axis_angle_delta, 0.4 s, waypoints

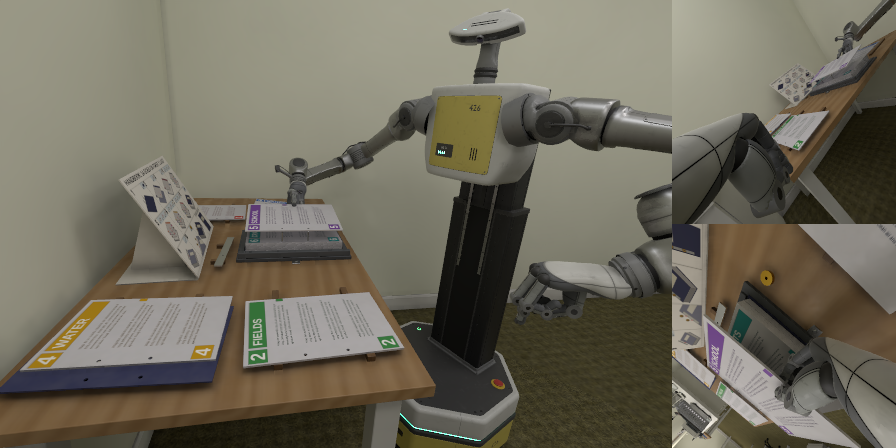R 483 -376 869, 40 92 6, 13 1 -99, 0, tips 19 51 131, 25 67 134, 6 65 133, -11 47 60. L 478 433 873, 23 -29 -93, -58 73 -37, 0, tips 22 -47 87, 19 -52 135, 6 -47 80, -11 -43 72. Base. Camera 1024 642 1180, -55 -77 -31, -82 56 6

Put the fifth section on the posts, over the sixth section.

right position: 0.0 0.0 -0.7; rotation: 0.84 -0.54 -0.07 0.2; thumb: -0.1 3.0 -1.8; index: -0.2 -1.8 -0.7; middle: 0.0 -1.1 -0.5; ring: 0.0 0.0 0.0
left position: 0.0 0.0 0.0; rotation: -0.96 -0.24 -0.13 0.1; thumb: 0.0 0.0 0.0; index: -0.1 0.0 0.0; middle: 0.0 0.1 0.1; ring: 0.0 0.0 0.0
base: 0.0 0.0 0.0
